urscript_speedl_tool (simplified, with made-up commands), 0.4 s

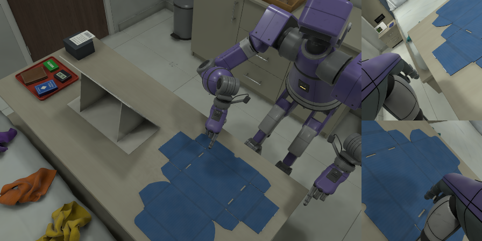R 171 1027 775, 5 99 14, -46 15 -88, 72, tips 15 -12 123, 15 106 124, 6 43 74, -10 40 66. L 500 1013 518, 0 100 0, 73 0 69, 72, tips 15 12 123, 15 -106 124, 6 -43 74, -10 -40 66. Base. Camera 1121, 2 77 64, 100 -3 0

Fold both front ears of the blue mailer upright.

right: speedl(in_tool([-0.184, 0.017, -0.046, -0.23, 0.01, -0.61]), a=5)
right: rq_move(65)
right: set_thumb([0.000, 0.000, 0.000])
right: set_index([0.000, 0.000, 0.000])
right: set_middle([0.000, 0.000, 0.000])
right: set_ring([0.000, 0.000, 0.000])
left: speedl(in_tool([0.000, 0.000, 0.000, 0.00, 0.00, 0.00]), a=5)
left: rq_move(65)
left: set_thumb([0.000, 0.000, 0.000])
left: set_index([0.000, 0.000, 0.000])
left: set_middle([0.000, 0.000, 0.000])
left: set_ring([0.000, 0.000, 0.000])
set_base([0.000, 0.000, 0.000])
